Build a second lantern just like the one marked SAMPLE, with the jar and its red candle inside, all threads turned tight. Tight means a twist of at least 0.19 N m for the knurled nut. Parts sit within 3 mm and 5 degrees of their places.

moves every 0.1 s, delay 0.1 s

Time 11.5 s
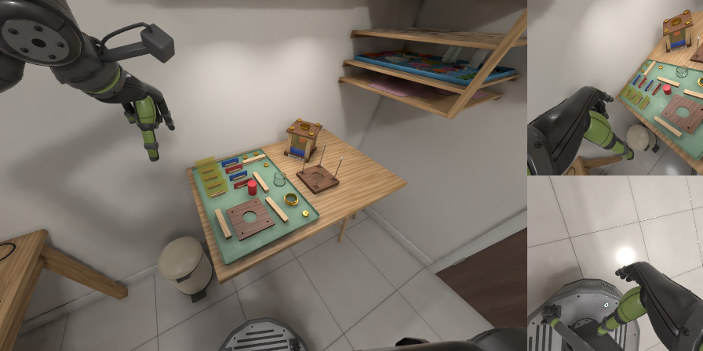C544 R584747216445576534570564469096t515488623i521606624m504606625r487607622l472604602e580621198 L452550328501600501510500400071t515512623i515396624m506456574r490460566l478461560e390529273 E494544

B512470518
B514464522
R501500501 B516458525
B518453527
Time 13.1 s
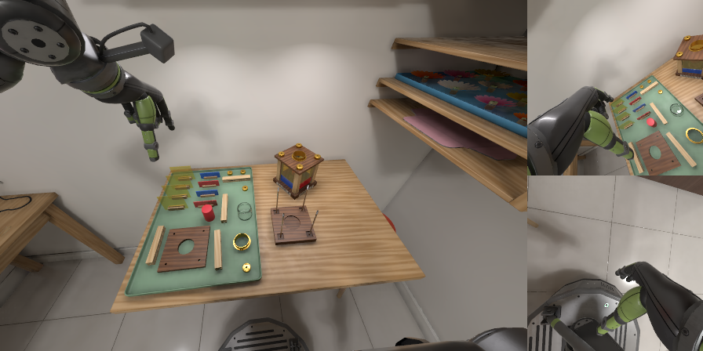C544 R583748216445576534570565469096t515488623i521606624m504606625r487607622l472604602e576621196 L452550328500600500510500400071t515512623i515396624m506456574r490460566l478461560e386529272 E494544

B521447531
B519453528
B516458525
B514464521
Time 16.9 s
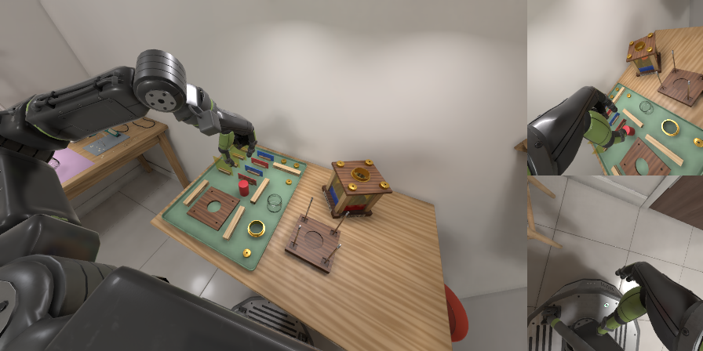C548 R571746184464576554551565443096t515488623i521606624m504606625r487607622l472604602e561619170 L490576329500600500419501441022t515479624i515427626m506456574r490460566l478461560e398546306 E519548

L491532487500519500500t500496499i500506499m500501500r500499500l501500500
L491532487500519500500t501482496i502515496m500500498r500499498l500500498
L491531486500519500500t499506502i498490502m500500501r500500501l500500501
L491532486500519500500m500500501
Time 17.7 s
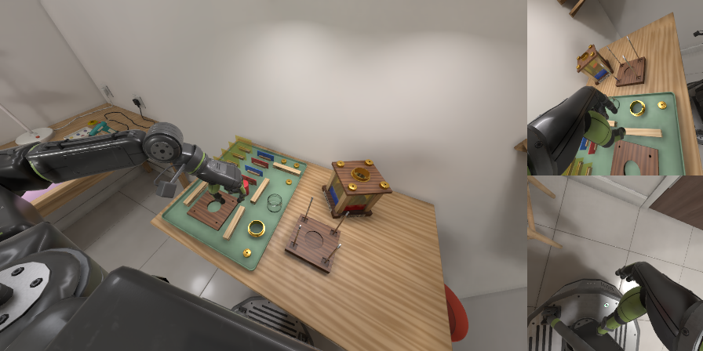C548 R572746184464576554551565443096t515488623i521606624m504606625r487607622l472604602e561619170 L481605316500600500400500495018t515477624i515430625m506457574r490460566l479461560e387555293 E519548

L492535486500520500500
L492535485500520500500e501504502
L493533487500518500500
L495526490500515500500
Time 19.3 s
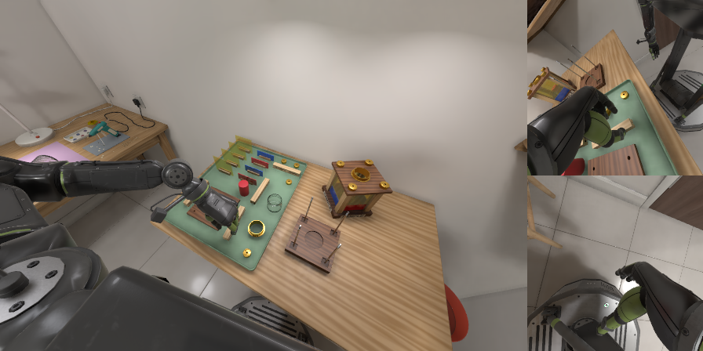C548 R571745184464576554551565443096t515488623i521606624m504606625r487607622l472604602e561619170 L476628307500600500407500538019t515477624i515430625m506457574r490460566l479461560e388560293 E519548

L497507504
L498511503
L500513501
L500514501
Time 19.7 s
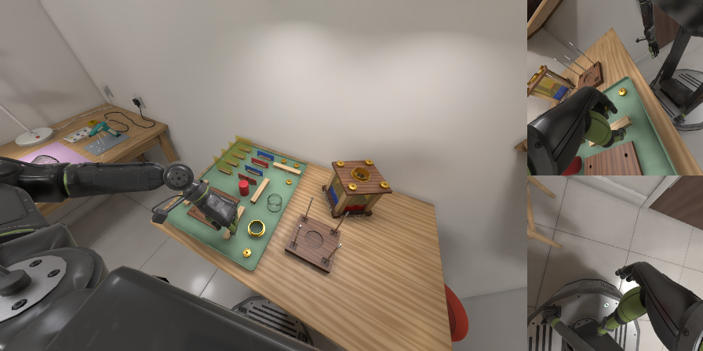C548 R572745184464576554551565443096t515488623i521606624m504606625r487607622l472604602e561619170 L475631308500600500407500538019t515477624i515430625m506457574r490460566l479461560e388560293 E519548

L500513501
L501511501
L501507501
L501504500
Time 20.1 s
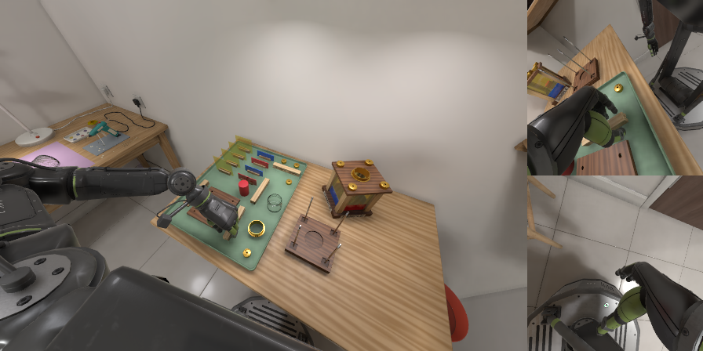C548 R571745184464576554551565443096t515488623i521606624m504606625r487607622l472604602e561619170 L475637308500600500407500538019t515477624i515430625m506457574r490460566l479461560e389562295 E519548

L501502500
L501501500
hold
hold
L501501501
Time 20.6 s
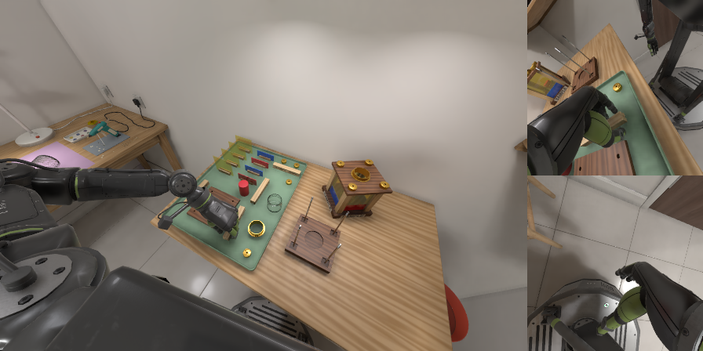C548 R571745184464576554551565443096t515488623i521606624m504606625r487607622l472604602e561619170 L475638308500600500407500538019t515477624i515430625m506457574r490460566l479461560e389563295 E519548

L501502501
hold
hold
hold
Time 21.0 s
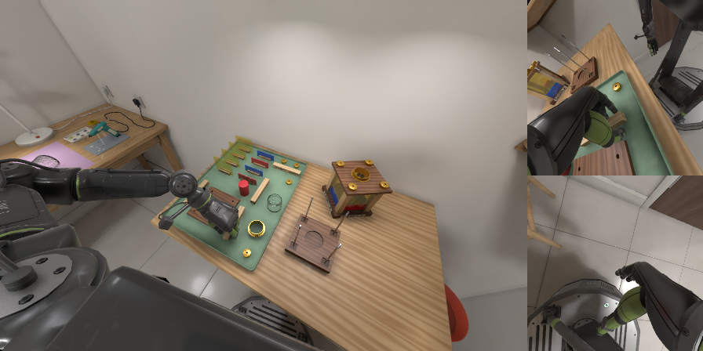C548 R571745184464576554551565443096t515488623i521606624m504606625r487607622l472604602e561619170 L475638308500600500407500538019t515477624i515430625m506457574r490460566l479461560e389563295 E519548

L500501500
L500503501
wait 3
L501501500
L501502500
Lt501499500
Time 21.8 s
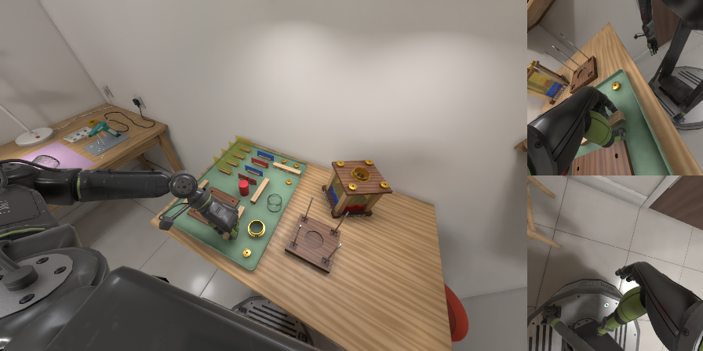C548 R571745184464576554551565443096t515488623i521606624m504606625r487607622l472604602e561619170 L475639308500600500407500538019t515477624i515430625m506457574r490460566l479461560e390563295 E519548

hold
Lt501496500i501502500
Lt501491499i501507499m500500498r500500498l500500498
Lt501487497i501511498m500500497r500500497
L502499501t501490498i501507499m500500497l501500497
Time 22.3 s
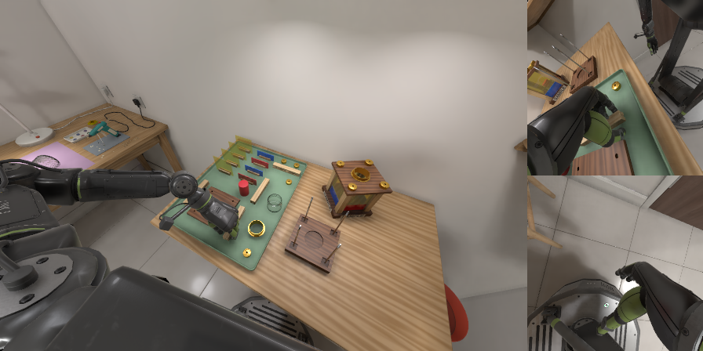C548 R571745184464576554551565443096t515488623i521606624m504606625r487607622l472604602e561619170 L475639308500600501407500538017t515476624i516432625m506457574r490460565l479461559e390563295 E519548

L503496501t500506501i499494501m500500502r500500502l500500501
Lt500509502i499492502m500500502r500500502
L501498501t500510501i499492501m500500502
Lt500503500i500497500m500500501r500500501l500500501
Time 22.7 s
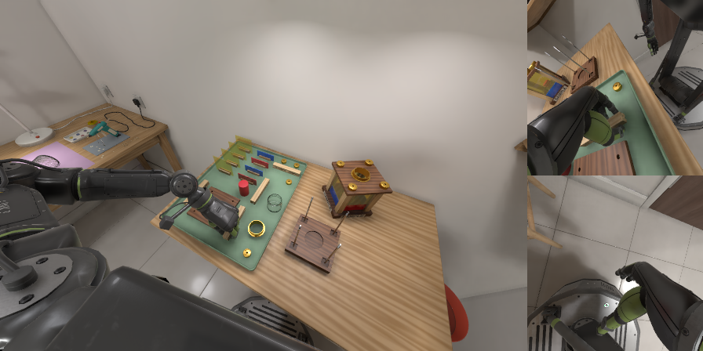C548 R571745184464576554551565443096t515488623i521606624m504606625r487607622l472604602e561619170 L475639308500600500407500538015t515474624i515432625m506457573r490460565l479461559e390563295 E519548

Li499500500
Lt500498500i500501500
L500500500
L499500500t499495500i500506500
Lt500496500i500505500
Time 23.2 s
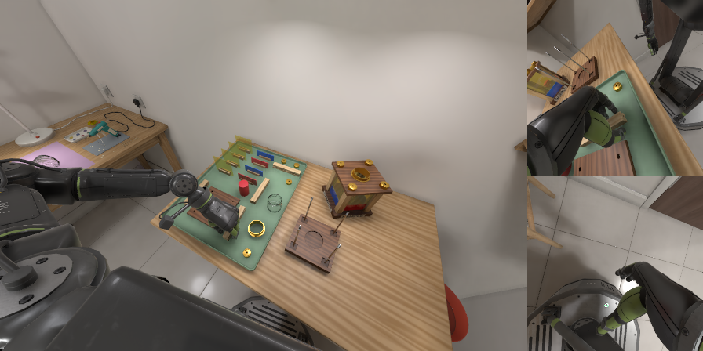C548 R571745184464576554551565443096t515488623i521606624m504606625r487607622l472604602e561619170 L475639308500600500407500538019t515477624i515429625m506457574r490460566l478461559e390563295 E519548

Lt500496500i500505500
L501500500t500496500i500506500
hold
Lt500496500i501506500
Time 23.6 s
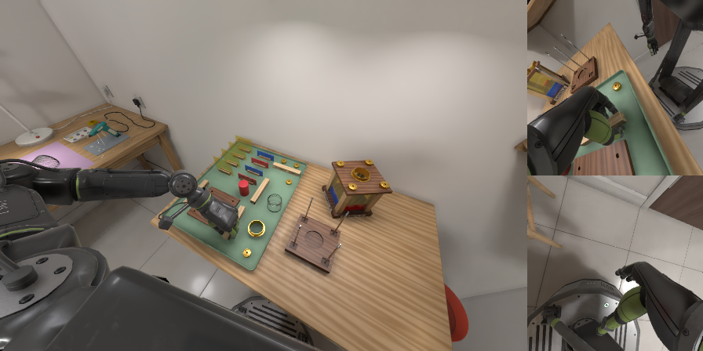C548 R571745184464576554551565443096t515488623i521606624m504606625r487607622l472604602e561619170 L475639308500600500407500538011t515472624i515435626m506457574r490460566l478461559e389563295 E519548

Lt500496500
Lt500498500i500504499m500500499r500500499
Lm500500498r500500498l501500498
Lt500498499m500500497r500500497
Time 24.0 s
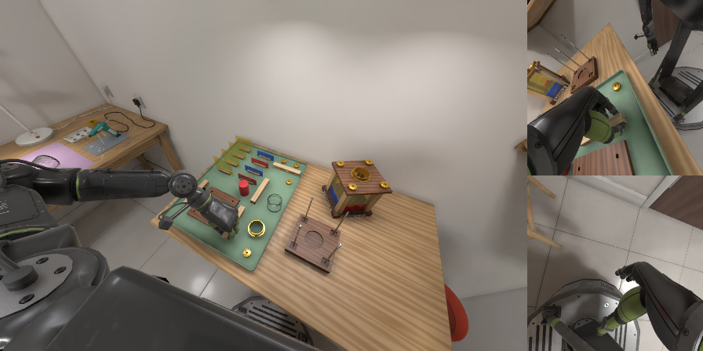C548 R571745184464576554551565443096t515488623i521606624m504606625r487607622l472604602e561619170 L475639308500600500407500538008t515470625i515439626m506457574r490460566l478461559e389563295 E519548

Ll500500498
hold
hold
L501489502
L502478504
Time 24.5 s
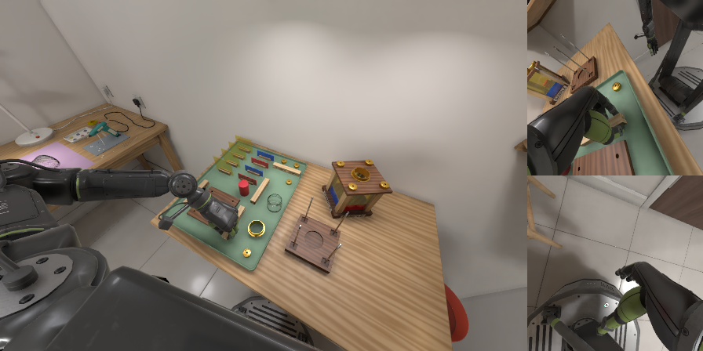C548 R571745184464576554551565443096t515488623i521606624m504606625r487607622l472604602e561619170 L475639308500600500407500538008t515471624i515439626m506457571r490460563l478461557e389563295 E519548

L504469508
L505466511
L507465516
L509467521
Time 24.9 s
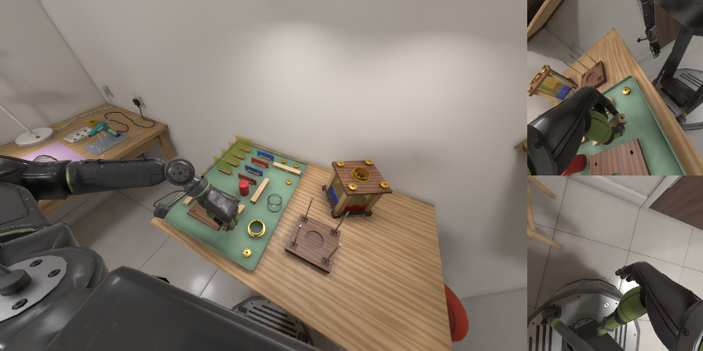C548 R571745184464576554551565443096t515488623i521606624m504606625r487607622l472604602e561619170 L476627311500600500407500538008t515471624i515439626m506457571r490460563l478461557e389560294 E519548

L511471527
L512474530
L513472530
L512467528e516492519
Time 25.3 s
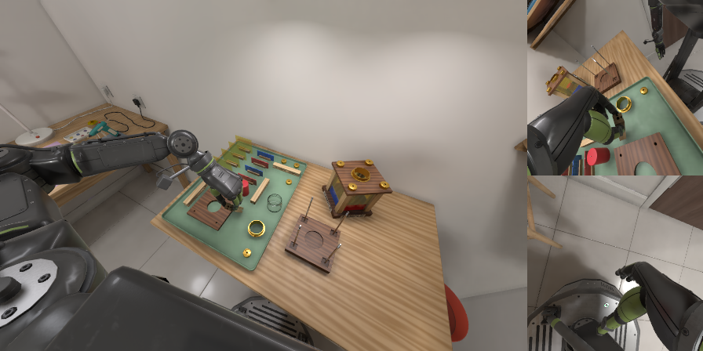C548 R571745184464576554551565443096t515488623i521606624m504606625r487607622l472604602e561619170 L480614322500600500407500538008t515471624i515439626m506457571r490460563l478461557e393559300 E519548

L510467523
L507471516
L504483508
hold
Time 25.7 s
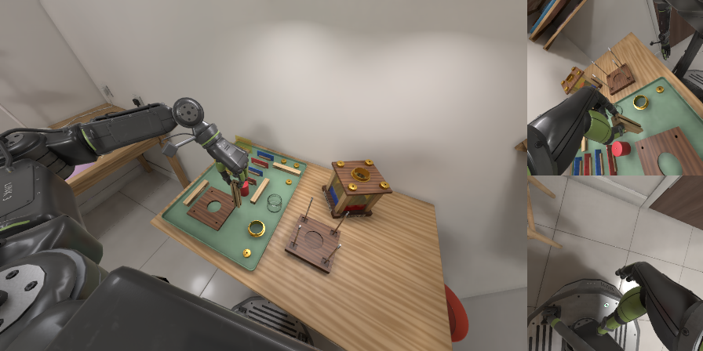C548 R571745184464576554550565443096t515488623i521606624m504606625r487607622l472604602e561619170 L484600331501600500407501538008t515471624i515439626m506457571r490460563l478461557e399556307 E519548

L501499500
hold
hold
hold
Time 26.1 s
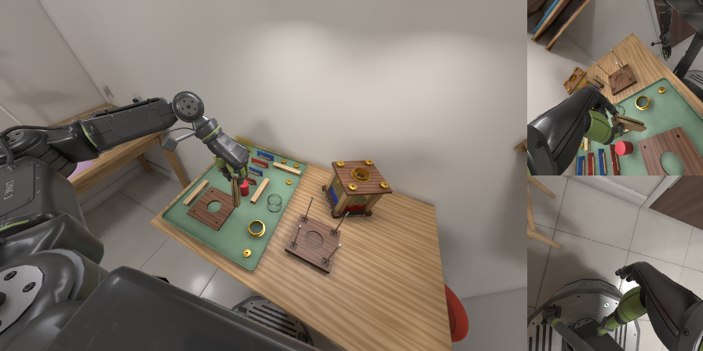C548 R571745184464576554551565443096t515488623i521606624m504606625r487607622l472604602e561619170 L484599332500600500407500537008t515471624i515439626m506457571r490460563l478461557e399556307 E519548

hold
hold
L500500500
hold
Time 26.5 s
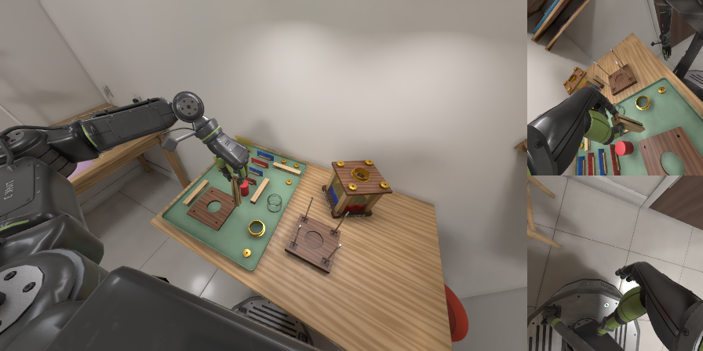C548 R571745184464576554551565443096t515488623i521606624m504606625r487607622l472604602e561619170 L484599332500600500407500538008t515471624i515439626m506457571r490460563l478461557e399556307 E519548

hold
hold
Lt502489497i502509497m500500499l501500499
Lt503478492i504520492m500500497r499499498l501499498
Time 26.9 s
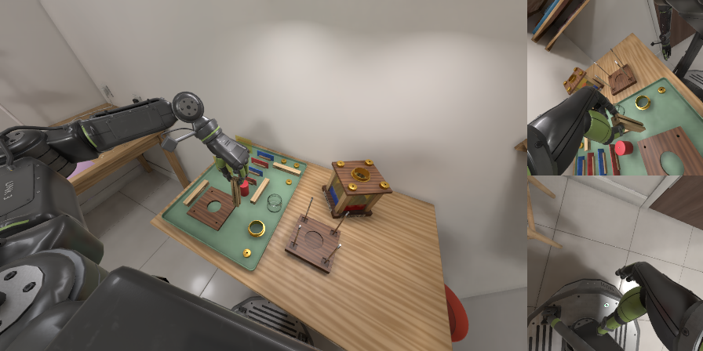C548 R571745184464576554551565443096t515488623i521606624m504606625r487607622l472604602e561619170 L484599332500600500407500538008t515471624i515439626m506457571r490460563l478461557e399556307 E519548

Lt504467486i506530485r500500497
Lt504467485i505531484m500500497r500500497l500500498
Li505532483m500500497r500500497l500500498
Lm500500497l500500498
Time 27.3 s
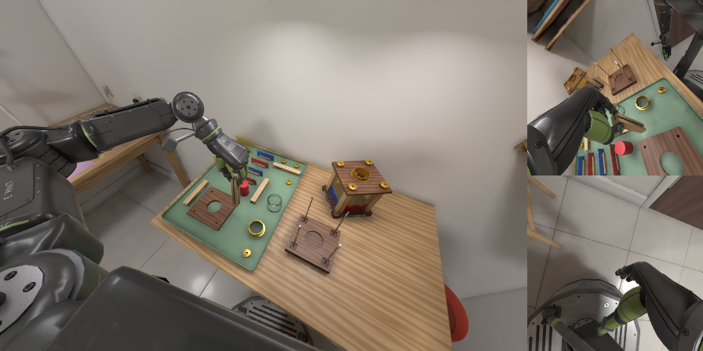C548 R571745184464576554551565443096t515488623i521606624m504606625r487607622l472604602e561619170 L484599332500600500407500538005t515468624i516440625m507457568r490460561l479460555e399556307 E519548

L502498500m500500497r500499497l500499498
L510492500m500500497l500499498
L519485500500501500500
L530476501501502499500t505468486m500499498r499499499l500499499
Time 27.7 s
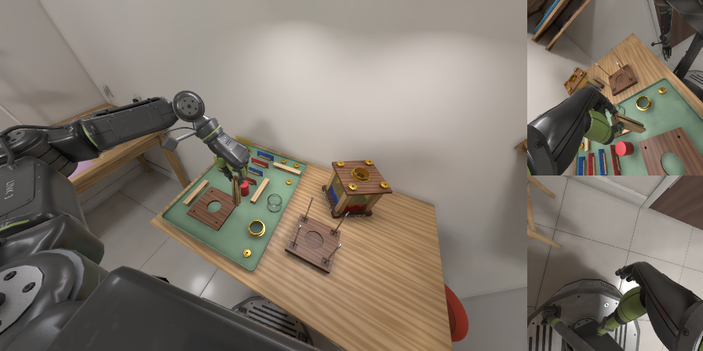C548 R572745184464576554551565443096t515488623i521606624m504606625r487607622l472604602e561619170 L486598332501600500407500538005t515468623i516440625m507456565r490459557l478459552e400556308 E519548

L539470501501502499500
L543469499501502499500e531486523
L544470496501502498500m500499500r500499499l500500499e533484520
L544472494502502498500
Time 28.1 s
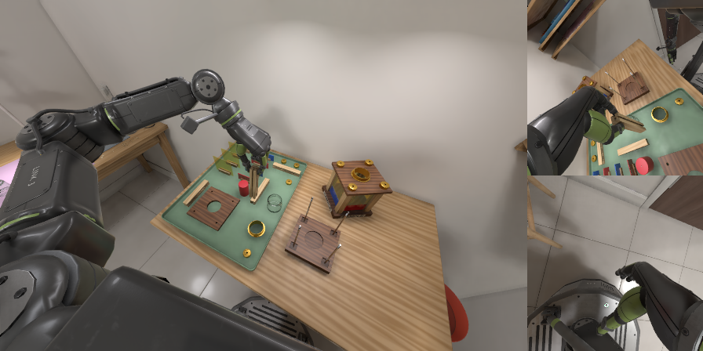C548 R571746184464576554551565443096t515488623i521606624m504606625r487607622l472604602e561619170 L501586332502600501409501540005t516468624i516440625m507455563r490458557l478458551e412552317 E519548

L545474491502503498500
L545477488501503498500
L546480486501502497500e538486512
L547484483502502497500e537485509
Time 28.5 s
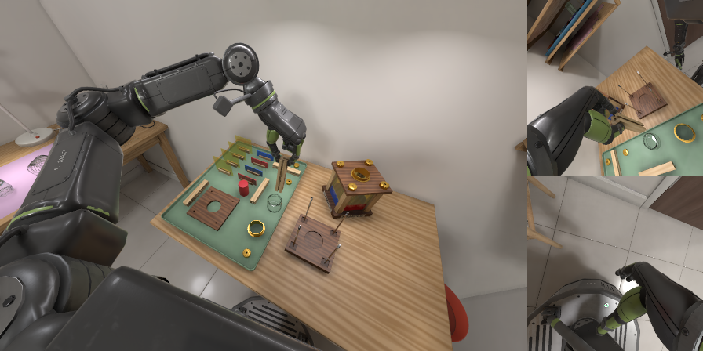C548 R571745184464576554550565443096t515488623i521606624m504606625r487607622l472604602e561619169 L520575328504600503410503544006t516468624i516440625m507455563r490457556l478458551e428546325 E519548

L545489481502502498500
L534496485
L520501490500501498500
L508503496
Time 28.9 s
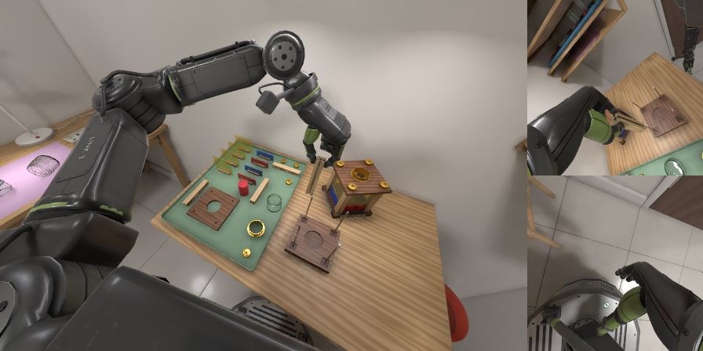C548 R571745184464576554550565443096t515488623i521606624m504606625r487607622l472604602e561619169 L539570320507600505412504547006t516468624i516440625m507455563r490457556l478458551e443541328 E519548

hold
hold
hold
hold
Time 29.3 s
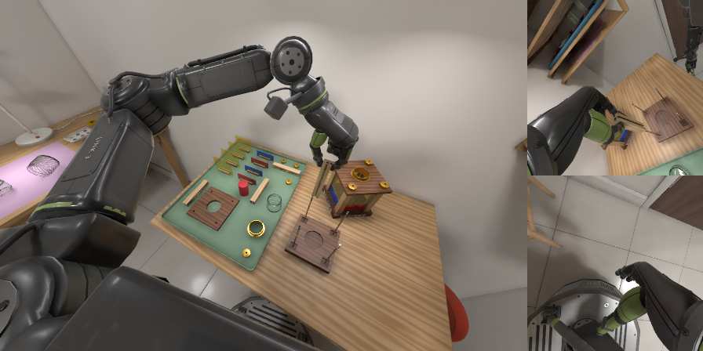C548 R571745184464576554550565443096t515488623i521606624m504606625r487607622l472604602e561619169 L541571319508600505412505547006t516468624i516440625m507455563r490457556l478458551e445542328 E519548

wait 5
L499499500
L498499500
hold
hold
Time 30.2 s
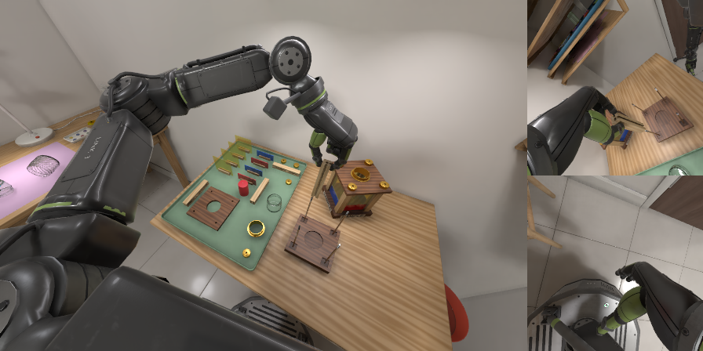C548 R571745184464576554550565443096t515488623i521606624m504606625r487607622l472604602e561619169 L541571319509600505412505547006t516468624i516440625m507455563r490457556l478458551e445542328 E519548

hold
L498502501500502501500
L496504502499504501500
L497505502499503501500
L498505501
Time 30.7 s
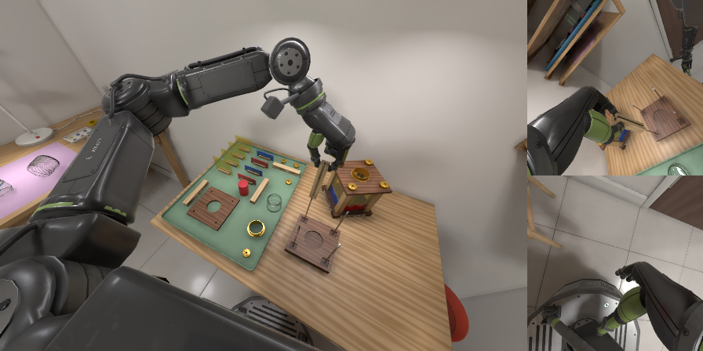C548 R571745184464576554550565443096t515488623i521606624m504606625r487607622l472604602e561619169 L540572320508600504414505550006t516468624i516440625m507455563r490457556l478458551e445542328 E519548

L499505500
L499504500
L499503500
L499503500
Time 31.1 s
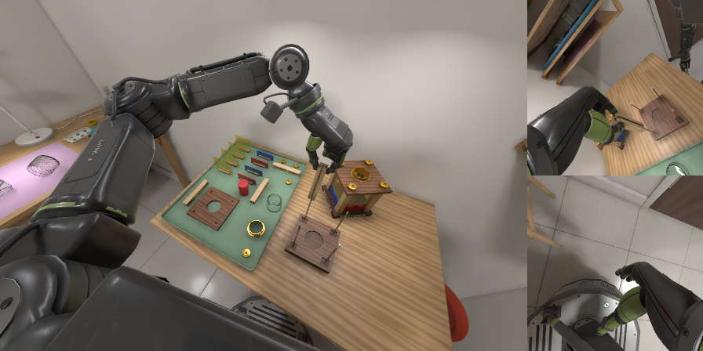C548 R571745184464576554550565443096t515488623i521606624m504606625r487607622l472604602e561619169 L540574320507600504414504550006t516468624i516440625m507455563r490457556l478458551e445544328 E519548

hold
hold
hold
L500502500
L500504500
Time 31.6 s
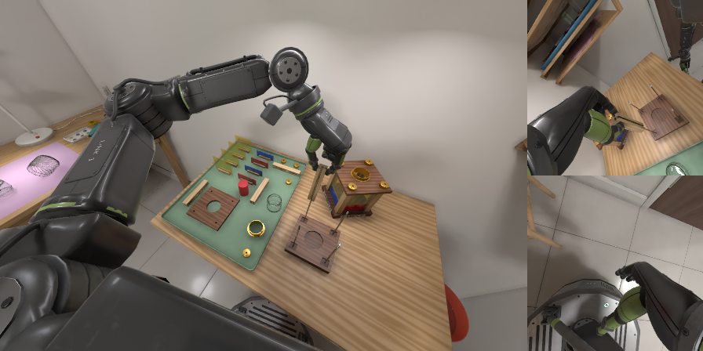C548 R571745184464576554550565443096t515488623i521606624m504606625r487607622l472604602e561619169 L540575320507600504414504550006t516468624i516440625m507455563r490457556l478458551e445544328 E519548

hold
hold
hold
L499509500
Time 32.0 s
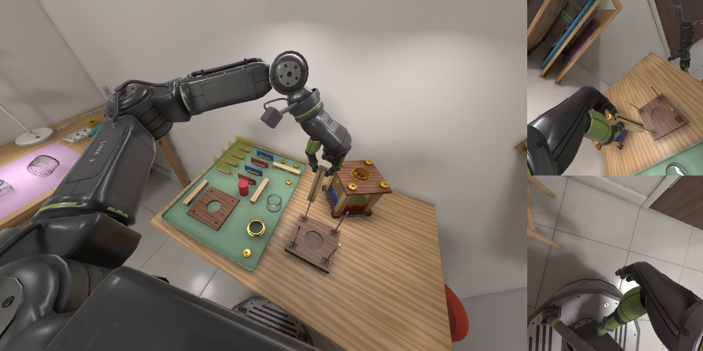C548 R571745184464576554550565443096t515488623i521606624m504606625r487607622l472604602e561619169 L540576320507600504414504550006t516468624i516440625m507455563r490457556l478458551e445545328 E519548

L499522500e498509501
L499535500e496515500
L499543500e496520500
L500547500e497523500
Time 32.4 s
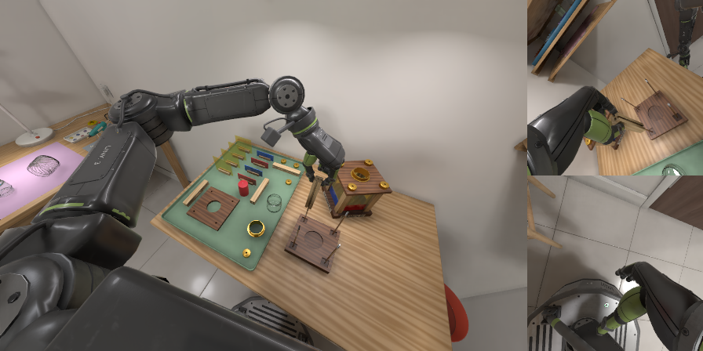C548 R571745184464576554550565443096t515488623i521606624m504606625r487607622l472604602e561619170 L540588320507600504414504550006t516468624i516440625m507455563r490457556l478458551e444549329 E519548

L500546500e498523499
L499535499e499518499
L499523500e499512499
L499513500
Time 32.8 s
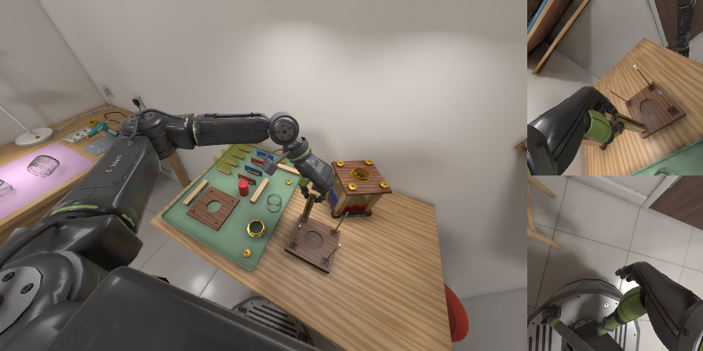C548 R571745184464576554550565443096t515488623i521606624m504606625r487607622l472604602e561619169 L540606320507600504414504550006t516468624i516440625m507455563r490457556l478458551e443558328 E519548

L500507500
L500504500
L500503500
hold
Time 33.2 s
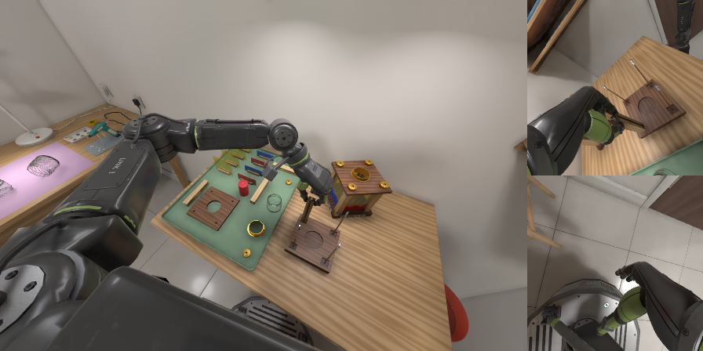C548 R571746184464576554550565443096t515488623i521606624m504606625r487607622l472604602e561619170 L540609320507600504414504550006t516468624i516440625m507455563r490457556l478458551e443561328 E519548

hold
L500500499500495500500
L501498498500492500500
L501499499500503500500
L500499500500515500500
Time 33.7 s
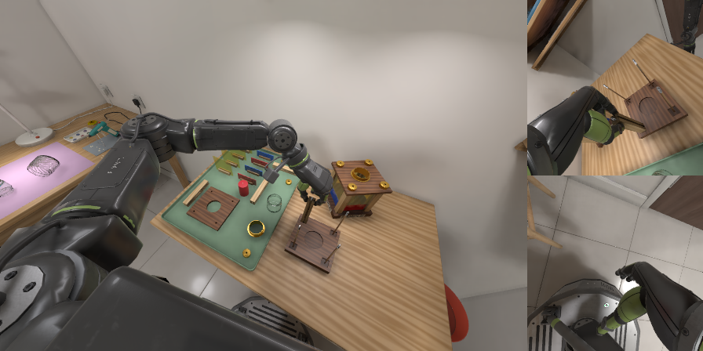C548 R571745184464576554550565443096t515488623i521606624m504606625r487607622l472604602e561619169 L540609320507600504411504545006t516468624i516440625m507455563r490457556l478458551e442560328 E519548

L498499501499503500500
L496500502500487500500e489492499
L496500502500497500500
L498500501500513500500
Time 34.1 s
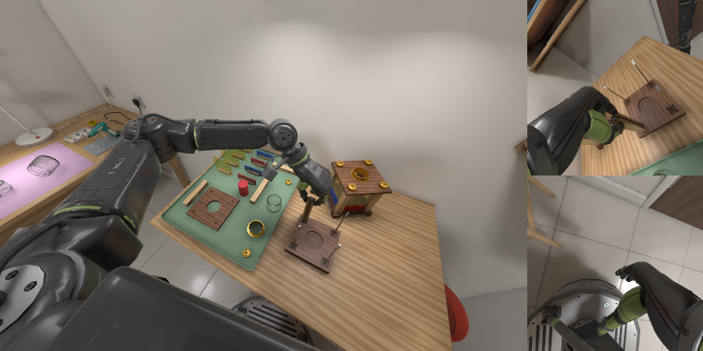C548 R571746184464576554550565443096t515488623i521606624m504606625r487607622l472604602e561619169 L539609320507600504412504546006t516468624i516440625m507455563r490457556l478458551e441560328 E519548

L502500499500503500500
L504500498500488500500
L502500498500497500500
L500500498500512500500e508502501
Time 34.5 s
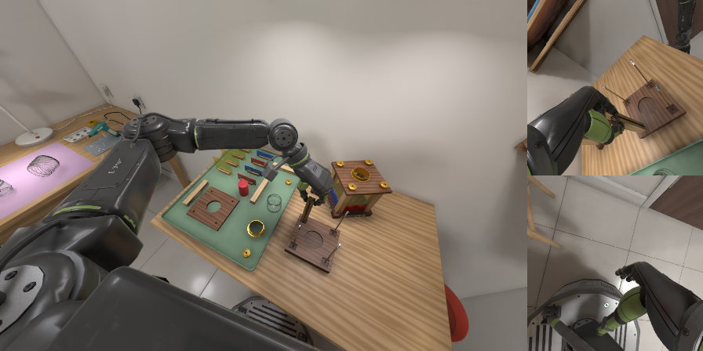C548 R571745184464576554550565443096t515488623i521606624m504606625r487607622l472604602e561619169 L540609320507600504412504547006t516468624i516440625m507455563r490457556l478458551e442560328 E519548

L499501500500503500500
L497501502500488500500
L497501502500497500500
L499501500499513499500
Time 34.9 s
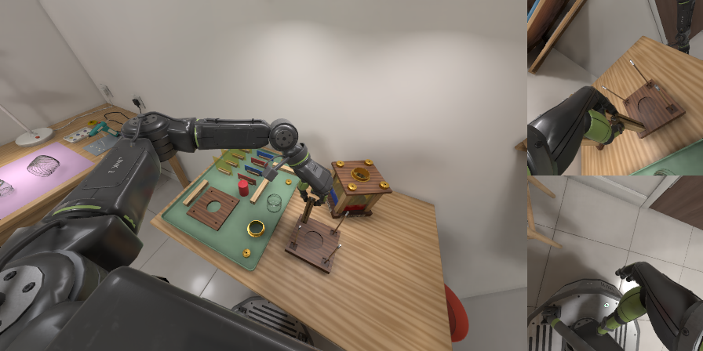C548 R571746184464576554550565443096t515488623i521606624m504606625r487607622l472604602e561619169 L540609320507600504412504547006t516468624i516440625m507455563r490457556l478458551e442559328 E519548

L500502500499508500500
L501502500500495500500e498496500
L500502500500493500500
hold
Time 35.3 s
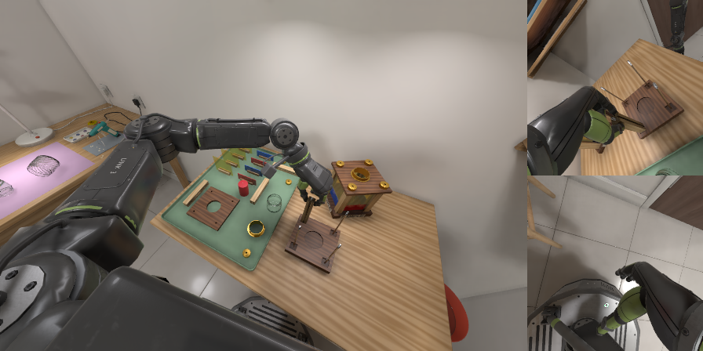C548 R571746184464576554550565443096t515488623i521606624m504606625r487607622l472604602e561619169 L540609320508600503415505553006t516468624i516440625m507455563r490457556l478458551e443560328 E519548

L499502500
hold
L499502501500498500500
L498500501502493501500
L497498501503491501500
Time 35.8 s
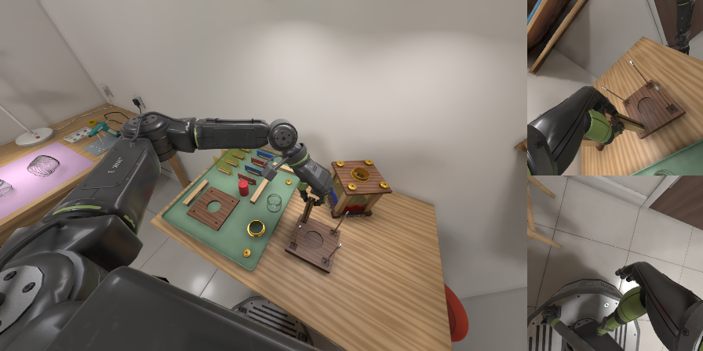C548 R571746184464576554550565443096t515488623i521606624m504606625r487607622l472604602e561619170 L540609320508600503414505550006t516468624i516440625m507455563r490457556l478458551e442560328 E519548

L498499501500503502500
L499499501498515502500
L502499500496503499500
L504499499495488498500e494498499
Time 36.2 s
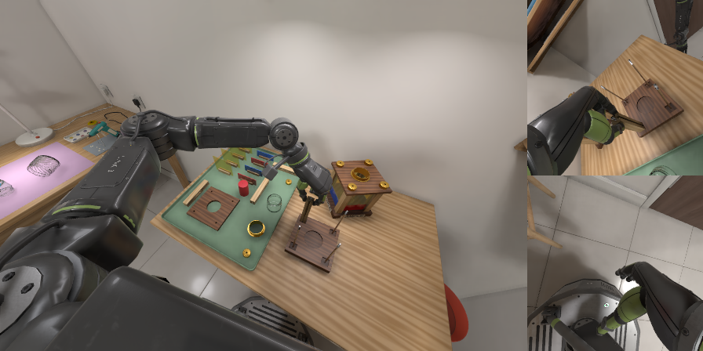C548 R571746184464576554550565443096t515488623i521606624m504606625r487607622l472604602e561619170 L539609320505600504416502554006t516468624i516440625m507455563r490457556l478458551e444559329 E519548

L502500499497498498500
L501500499500512499500
L499500500502502501500
L497500501504487502500
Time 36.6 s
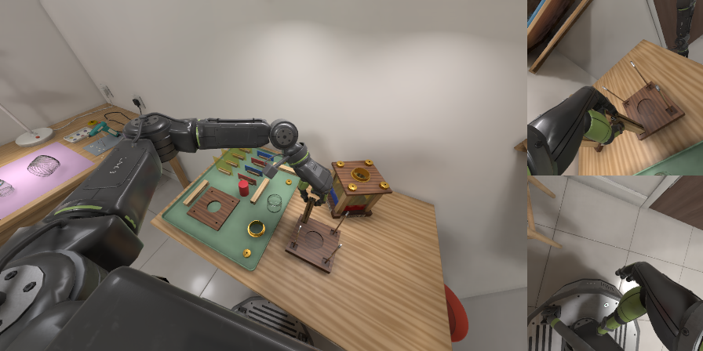C548 R571746184464576554551565443096t515488623i521606624m504606625r487607622l472604602e561619170 L540609320507600500416506553006t516468624i516440625m507455563r490457556l478458551e444561329 E519548

L496500501505497501500
L497501499504512499500
L501501499501503497500e498500500
L503501498499488496500
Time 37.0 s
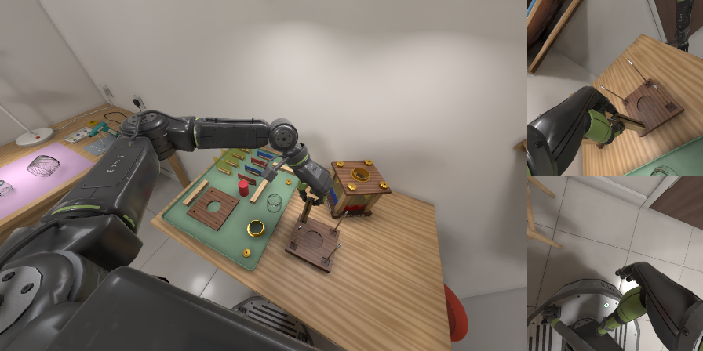C548 R571746184464576554550565443096t515488623i521606624m504606625r487607622l472604602e561619170 L539609320507600506415502553006t516468624i516440625m507455563r490457556l478458551e443559329 E519548

L501501499499498498500
L499501500499513501500
L500502501498508502500
L500502500498496502500
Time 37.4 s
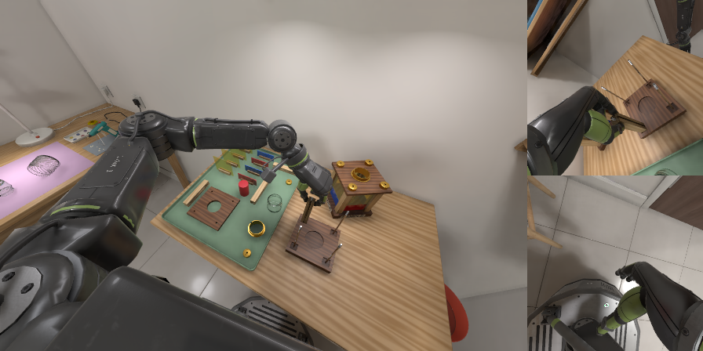C548 R571746184464576554550565443096t515488623i521606624m504606625r487607622l472604602e561619170 L540609320509599505416505554006t516468624i516440625m507455563r490457556l478458551e443559329 E519548

L499502500499493501500
hold
hold
hold
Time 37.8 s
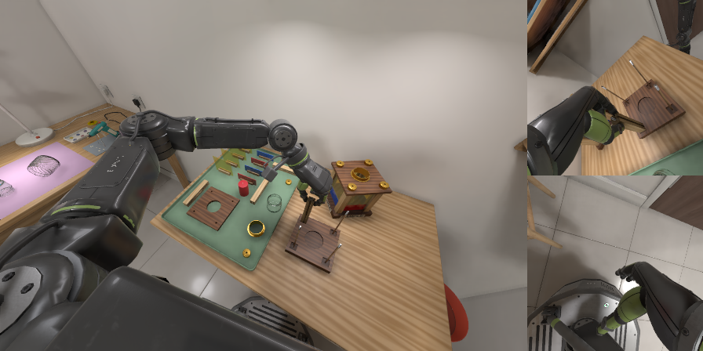C548 R571746184464576554550565443096t515488623i521606624m504606625r487607622l472604602e561619170 L540609320507600504413505550006t516468624i516440625m507455563r490457556l478458551e443559329 E519548

L501500500498493501500
L501498500496490502500
L500498500500502502500
L500499500504514502500e510497502
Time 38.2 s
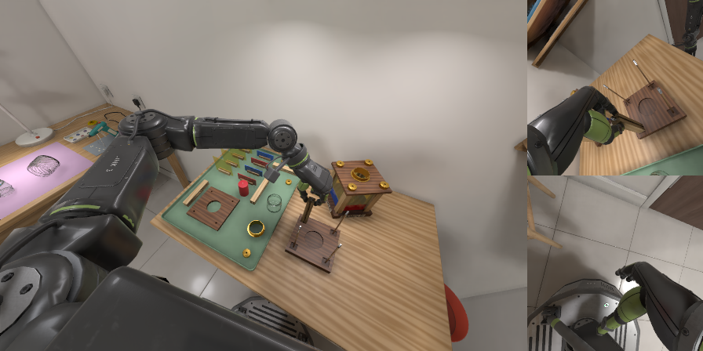C548 R571746184464576554550565443096t515488623i521606624m504606625r487607622l472604602e561619170 L540609320506600502410504543006t516468624i516440625m507455563r490457556l478458551e442558328 E519548

L499500499505502499500
L498500500502488495500
L497500501497498496500
L498500502494513499500
